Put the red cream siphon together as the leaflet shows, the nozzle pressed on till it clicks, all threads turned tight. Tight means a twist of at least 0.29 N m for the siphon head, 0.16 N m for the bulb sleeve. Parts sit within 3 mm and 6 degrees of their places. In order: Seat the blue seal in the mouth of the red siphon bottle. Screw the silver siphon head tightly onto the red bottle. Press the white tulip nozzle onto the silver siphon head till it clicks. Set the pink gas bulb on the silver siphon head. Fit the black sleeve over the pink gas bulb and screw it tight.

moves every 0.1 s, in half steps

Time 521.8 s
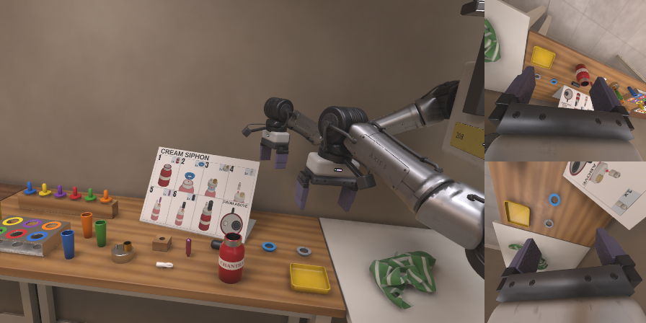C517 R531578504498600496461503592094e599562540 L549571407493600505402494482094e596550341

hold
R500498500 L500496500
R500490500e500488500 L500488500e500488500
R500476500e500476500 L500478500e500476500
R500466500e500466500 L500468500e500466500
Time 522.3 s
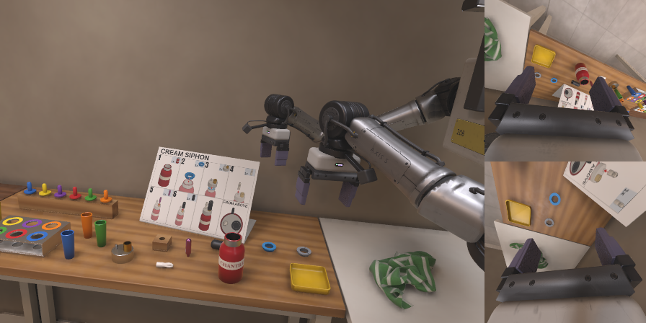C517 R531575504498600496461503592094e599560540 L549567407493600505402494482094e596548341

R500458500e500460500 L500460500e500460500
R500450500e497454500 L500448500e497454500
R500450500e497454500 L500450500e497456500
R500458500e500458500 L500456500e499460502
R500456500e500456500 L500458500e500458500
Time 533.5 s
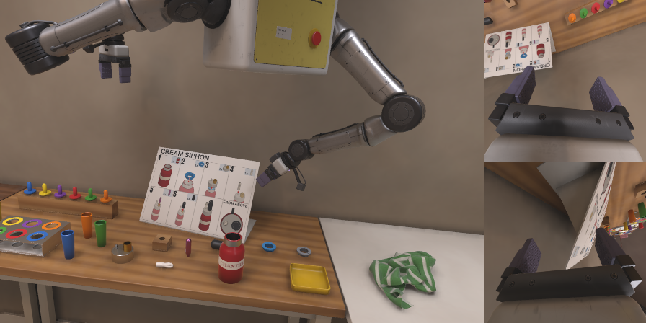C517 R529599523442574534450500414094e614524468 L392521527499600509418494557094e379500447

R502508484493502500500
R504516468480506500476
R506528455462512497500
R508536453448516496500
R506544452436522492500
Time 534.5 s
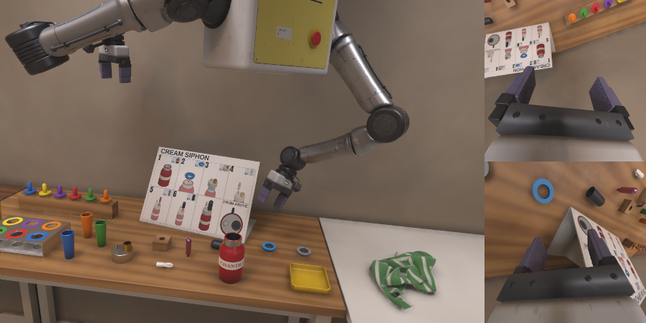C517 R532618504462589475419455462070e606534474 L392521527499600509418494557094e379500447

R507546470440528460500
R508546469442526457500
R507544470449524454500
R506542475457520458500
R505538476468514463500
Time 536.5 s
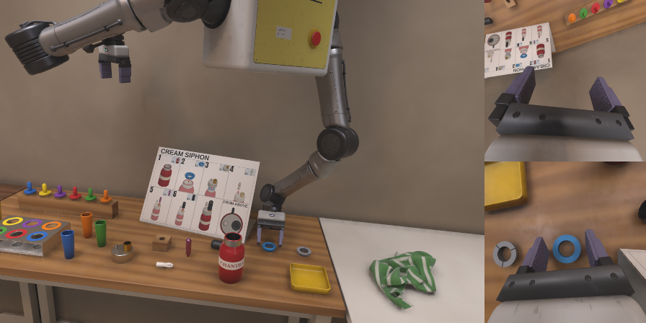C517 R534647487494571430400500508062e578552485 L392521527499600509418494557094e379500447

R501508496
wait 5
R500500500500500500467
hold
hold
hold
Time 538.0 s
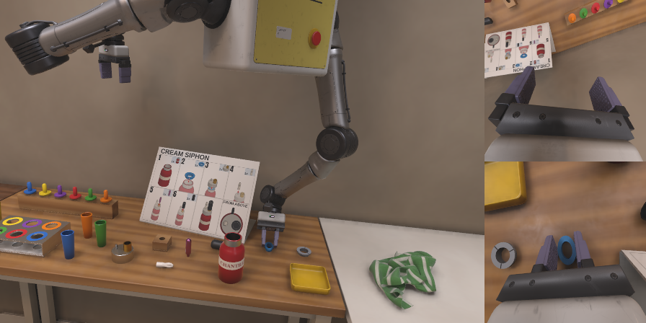C517 R534647487494571430400500508030e577552485 L392521527499600509418494557094e379500447

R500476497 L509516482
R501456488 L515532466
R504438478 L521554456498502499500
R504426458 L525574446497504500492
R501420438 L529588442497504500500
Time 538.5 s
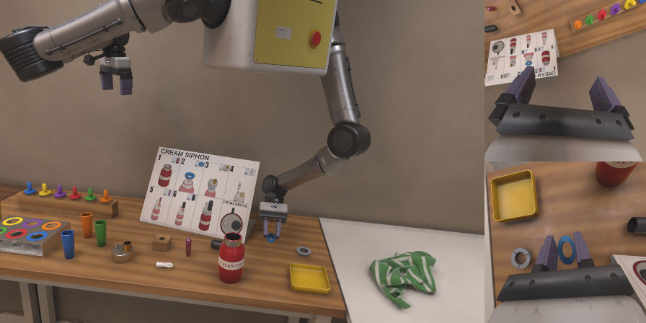C517 R535635483494571430400500508030e584547476 L397532518499600508419494558094e380505437

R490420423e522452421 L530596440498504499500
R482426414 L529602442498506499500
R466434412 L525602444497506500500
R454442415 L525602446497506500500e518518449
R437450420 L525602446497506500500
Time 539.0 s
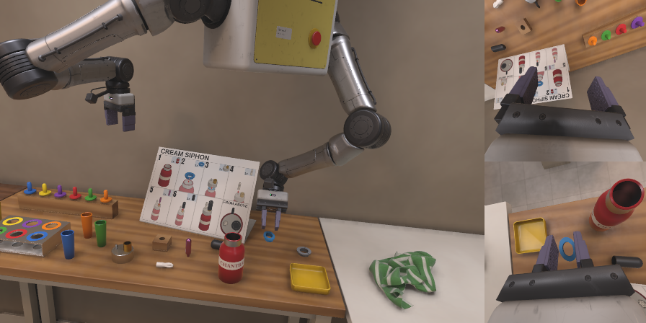C517 R528616461494571430400500508029e587535457 L404559503499600506422496562086e385512421

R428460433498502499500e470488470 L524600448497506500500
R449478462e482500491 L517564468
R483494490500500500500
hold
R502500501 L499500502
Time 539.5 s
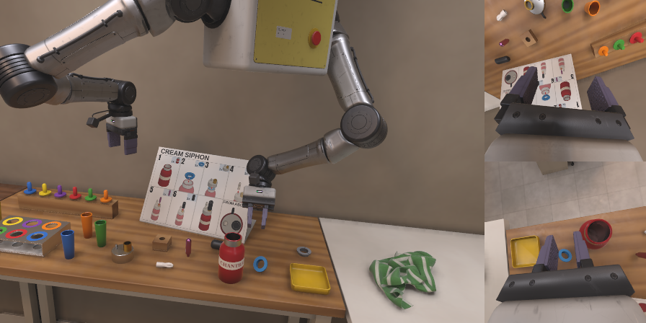C517 R518610452494571430400500509029e583533453 L408573496499600505423496564086e388515415

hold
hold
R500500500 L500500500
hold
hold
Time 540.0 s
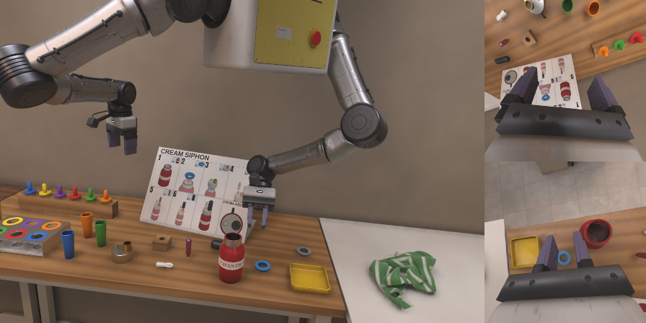C517 R518610452494571430400500509029e583533453 L408573496499600505423496564086e388515415

R502488507
R507482518
R516506532
R523538542500500500540
R526564545500500500540
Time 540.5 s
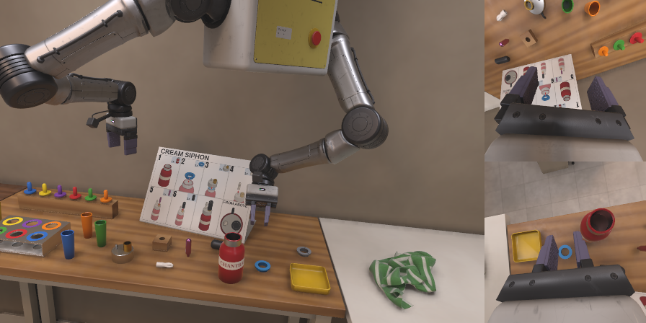C517 R521612458494571430400500509029e584535457 L408573496499600505423496564086e388515415

R526580542500500500540
R522580531500500500539
R517572520
R513560510
R508548503
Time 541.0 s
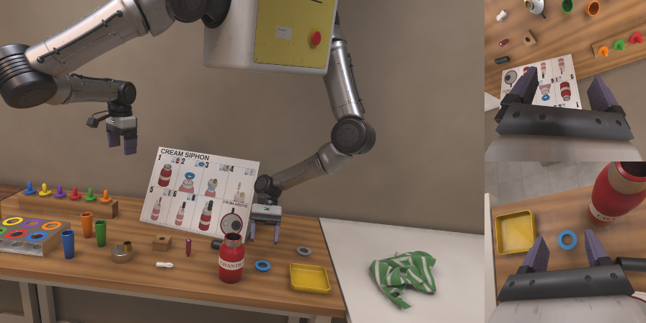C517 R527631465494571430400500508067e581543467 L408573496499600505423496564086e388515415

R504534498
R502522494
R501510496
hold
R500500500
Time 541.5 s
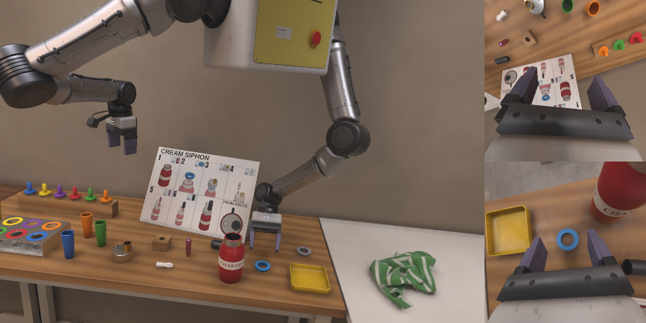C517 R527637464494571430400500509070e579545469 L408573496499600505423496564086e388515415

hold
R500502497500500500493
R499508494
R499518492
R497526488
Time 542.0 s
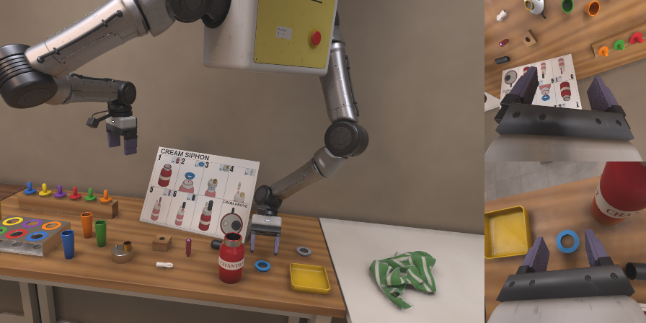C517 R527640463494571430400500509063e578545470 L408573496499600505423496564086e388515415

R498530486
R499530484
R499528484
R498522489
R499516492
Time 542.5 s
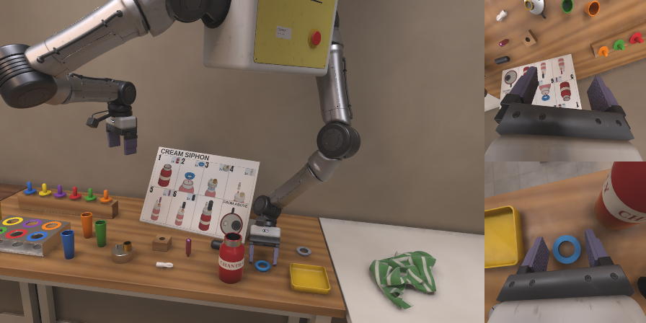C517 R527647459494571430400500509063e574548472 L408573496499600505423496564086e388515415

hold
R500502500500502500500
hold
hold
R500500500500500500467
hold
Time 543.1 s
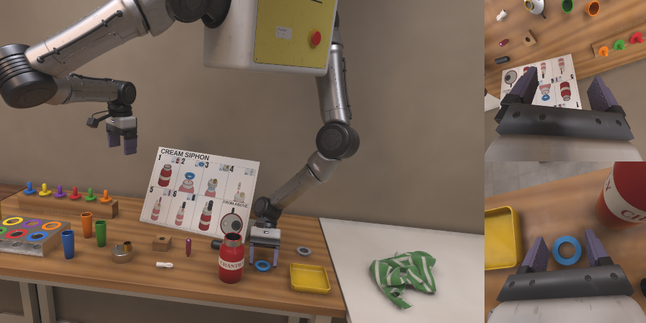C517 R527647459493571430400500509063e573548472 L408573496499600505423496564086e388515415

hold
hold
hold
hold
hold
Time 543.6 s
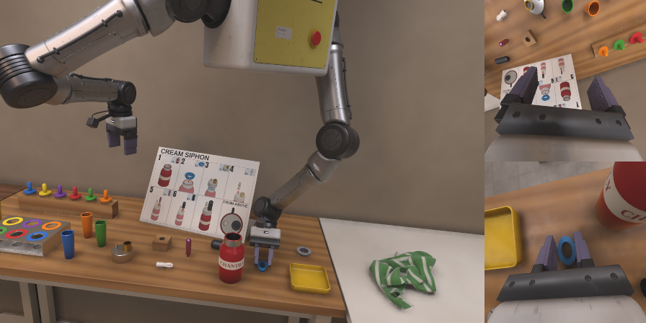C517 R527647459493571430400500509030e573548472 L408573496499600505423496564086e388515415

R500500500500500500497
R500498500 L501502498
R499482502 L505510486
R495460504500500500508 L512522471
R487436508 L520546457498502499500
R474418515 L522568451498504499500
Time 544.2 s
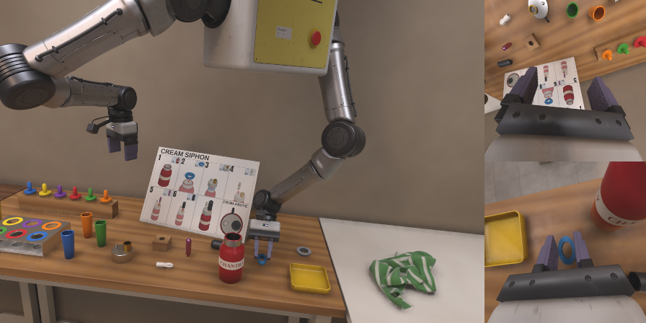C517 R525639460493571430400500509029e577545468 L410578490499600504424497565086e390515411

R469430514 L520564460
R480466507 L510534480
hold
hold
hold
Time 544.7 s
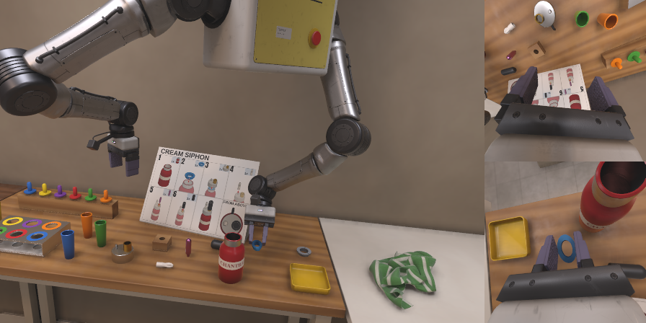C517 R521630462493571430400500509030e578543465 L412587485500600504425497566086e392517408

R505510496
R511520496 L500500500
R516528492
R518534489
R518536489
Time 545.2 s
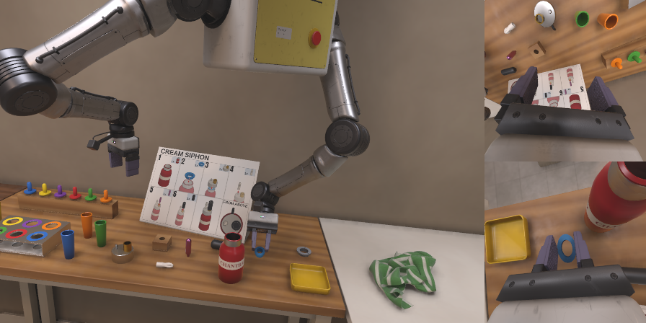C517 R524636460493571430400500509030e577544467 L412587485500600504425497566086e392517408

R516532492
R509526494
R505520496
R501518498
R503518500
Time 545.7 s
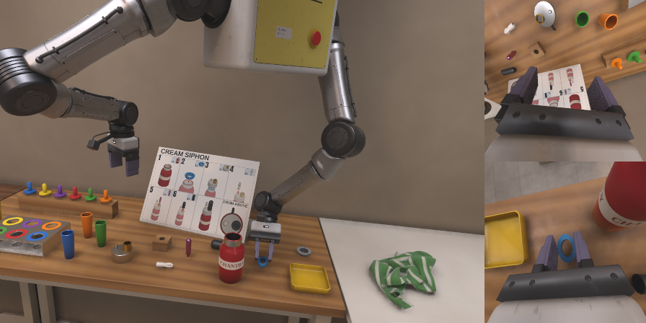C517 R527643459493571430400500509030e576546470 L412587485500600504425497566086e392517408

R500518500
R500516500500500500528
hold
R500502500
hold
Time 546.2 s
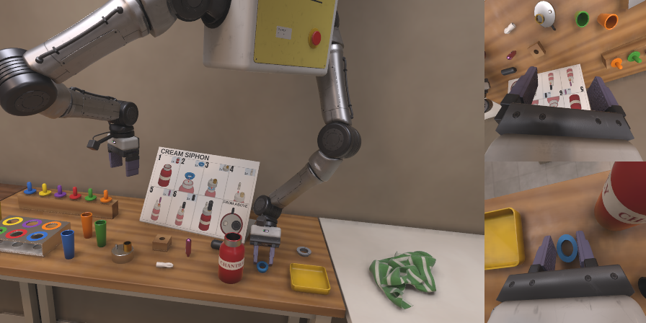C517 R527646459493571429400500509041e574547471 L412587485500600504425497566086e392517408

hold
hold
hold
R500506500
R500512500
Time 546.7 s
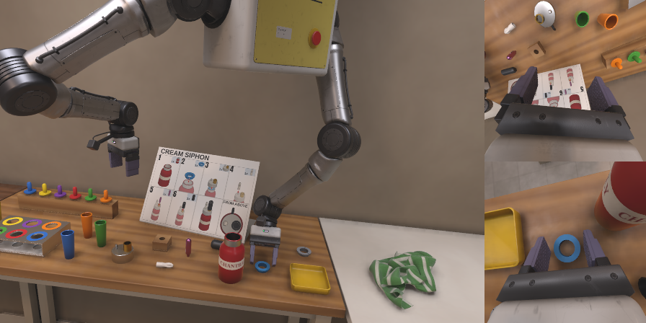C517 R527647459493571430400500509058e573548472 L412587485500600504425497566086e392517408

R500510500
hold
hold
R500500497
R499500494500498500471
hold
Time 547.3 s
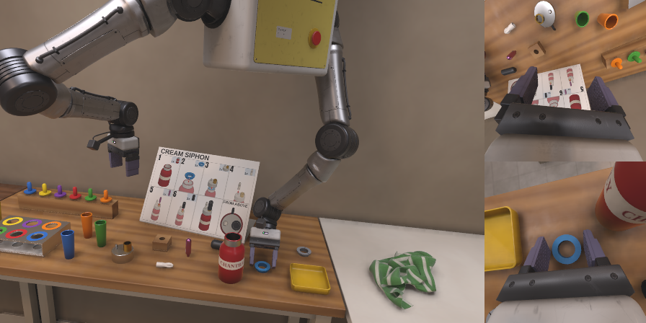C517 R527648458494571430400500509058e572548472 L412587485500600504425497566086e392517408

hold
hold
hold
hold
hold
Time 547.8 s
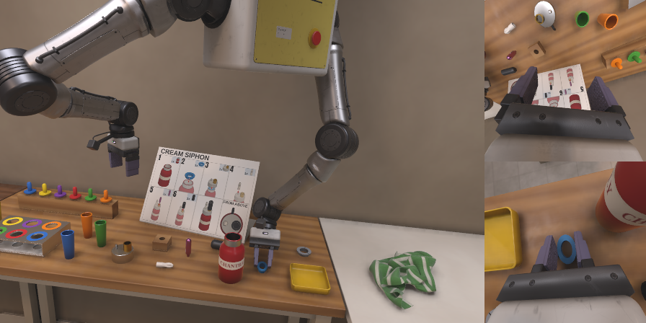C517 R526648458494571429400500509029e572548472 L412587485500600504425497566086e392517408

hold
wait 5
R500498500
R500494500
R501486498
R500480500
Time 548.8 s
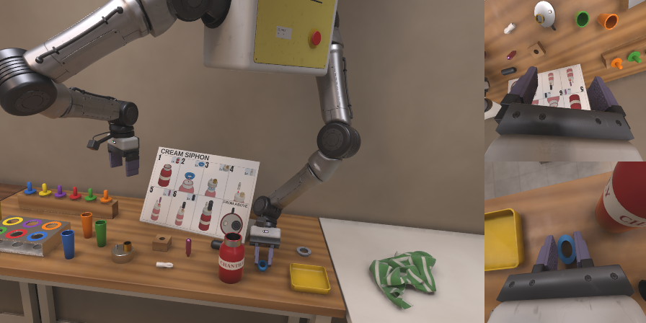C517 R527646458494571430400500509030e573547471 L412587485500600504425497566086e392517408

R500476500
R500474500
R500482500
hold
hold
hold
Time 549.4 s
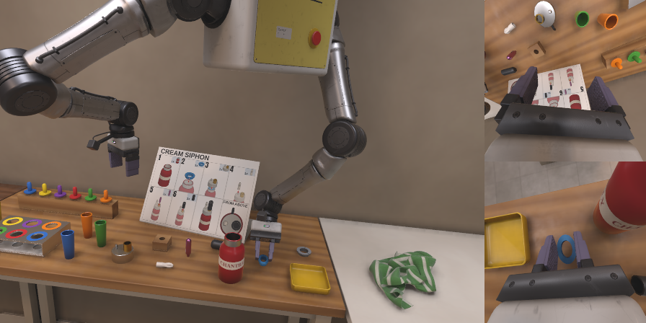C517 R527641458494571430400500508030e576545469 L412587485500600504425497566086e392517408

R498486499 L504510488
R497466498 L510524473
R495446496 L517546460500502500500
R491430496 L518566459498504499500
R477416490 L520586460497506500500
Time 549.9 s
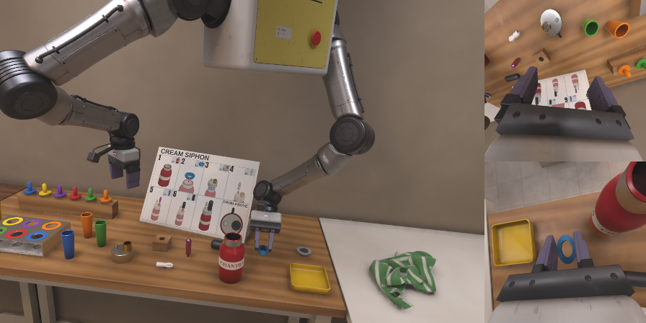C517 R525631458494571430400500508030e581541463 L415596478500600503426498567086e395518404

R462408484 L520600463497506500500
R444414478e499480472 L518608466497506500500e530538507
R435428474e494496491 L514606471497506500500e529538514
R433448472e491510508 L508596479497506500500e528536516
R438466473e482516511 L507584480498504499500e527534518
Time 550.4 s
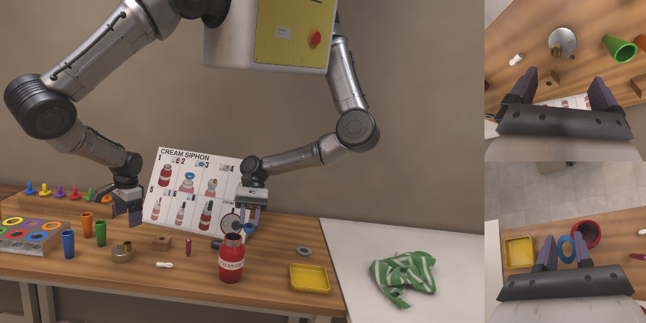C517 R511610451494571430400500509030e581538458 L420624470500600500429500571086e403529406

R446488475e478518516 L501568486500504500500
R458506479e480520523 L497554488
R477516488e486516519 L497538490
R490518493e491508508 L499524494
Re496504502 L500512497
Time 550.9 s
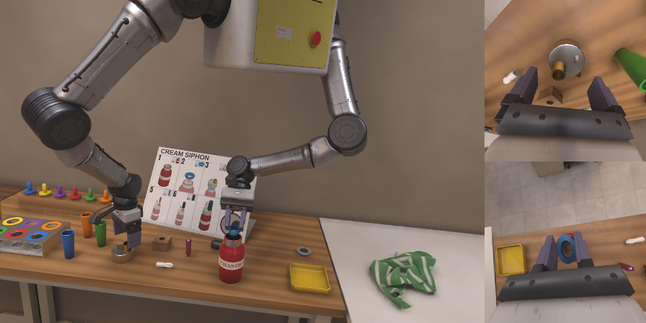C517 R502611447494571430400500509030e576542462 L419637467500600500431500572086e407534409

hold
R502500501
hold
R500502500 L498500499500500500492
R500508500 L497510498
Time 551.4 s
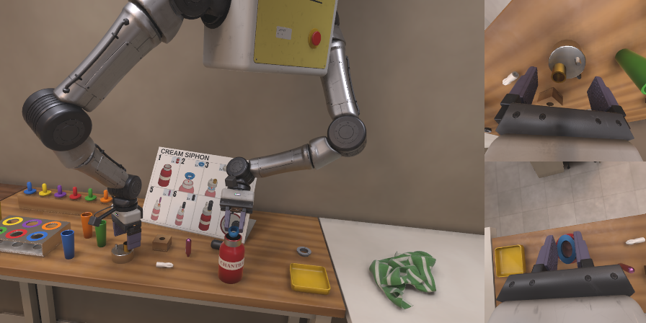C517 R502612447494571429400500509030e576542462 L419638466500600500431500572086e408534410

R502512501 L495520496
R502514501 L494528495498500499500
R502514501500500500522 L492532494
L490532493499500502500
L492530494
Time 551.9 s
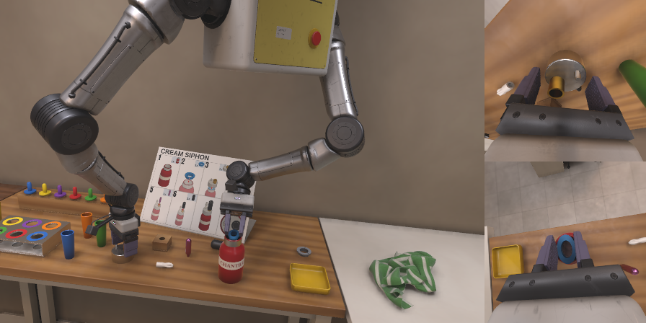C517 R502615447494570429400500508029e575543463 L418645465500600500431500572078e410537412

R498492499 L494524495
R498484496 L497516498
R499482494
R500486497500500500484
R500492500 L500500500
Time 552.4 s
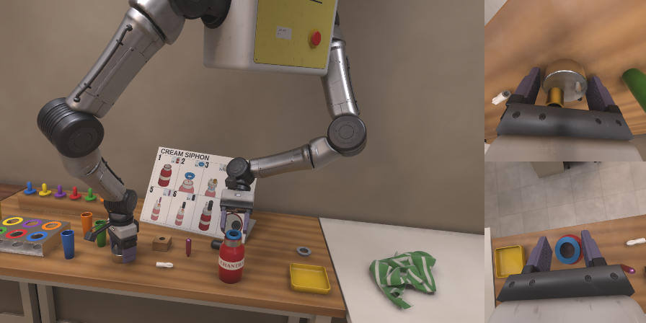C517 R502611446494571429400500509052e576542462 L417649464500600499431500572078e412539414

hold
hold
hold
hold
hold
R500506500
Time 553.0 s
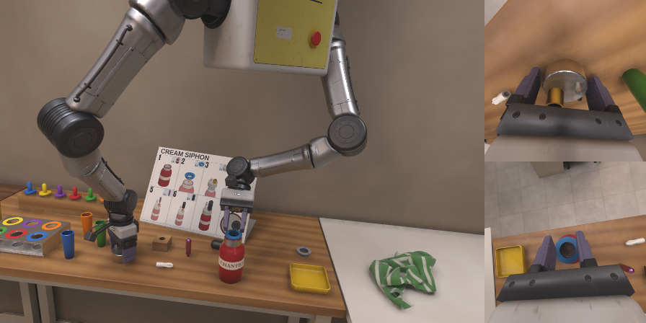C517 R502611446494571429400500509036e576542462 L417649464500600499431500572078e412539414

R500510500
R500512500
R500510500
R500512500
R500512500
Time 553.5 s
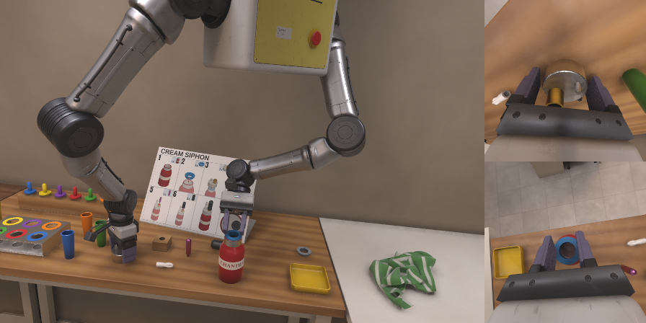C517 R502613446494570429400500508036e575542463 L417649464500600499431500572078e412539414

R500512500
R500510500
R501510498
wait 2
R502502501 L500500500500500500475
R502494504500502500500 L500496500
